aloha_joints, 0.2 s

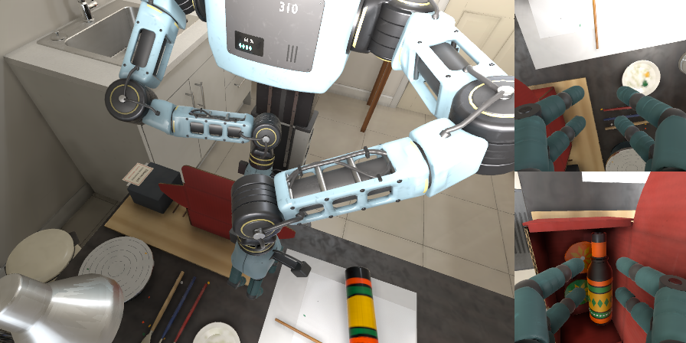R joints 50 10 -104 111 29 -93 107, 277 42 135, 31 1 -95, 95 1 31, 32, tips 18 -24 131, 19 24 131, -19 24 131, -19 -24 131. L joints 94 32 -112 96 89 -72 -126, 479 132 239, 1 5 -100, 99 -15 0, 32, tips 19 24 131, 19 -24 131, -19 -24 131, -19 24 132. Torso joints 820. Base. Camera 678 189 785, -61 -21 -76, -38 93 4
[1.639, 0.561, -1.953, 1.667, 1.558, -1.262, -2.193, 0.29, 0.019, 0.024, 0.131, 0.019, -0.024, 0.131, -0.019, -0.024, 0.131, -0.019, 0.024, 0.132, 0.875, 0.170, -1.809, 1.941, 0.499, -1.622, 1.862, 0.28, 0.018, -0.024, 0.131, 0.019, 0.024, 0.131, -0.019, 0.024, 0.131, -0.019, -0.024, 0.131, 0.820, 0.000, 0.000, 0.000]

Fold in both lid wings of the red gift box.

[1.639, 0.561, -1.953, 1.667, 1.558, -1.262, -2.194, 0.29, 0.019, 0.024, 0.131, 0.019, -0.025, 0.131, -0.019, -0.024, 0.131, -0.019, 0.024, 0.132, 0.879, 0.166, -1.799, 1.957, 0.509, -1.646, 1.864, 0.29, 0.018, -0.024, 0.132, 0.019, 0.024, 0.131, -0.019, 0.024, 0.131, -0.019, -0.024, 0.131, 0.820, 0.000, 0.000, 0.000]
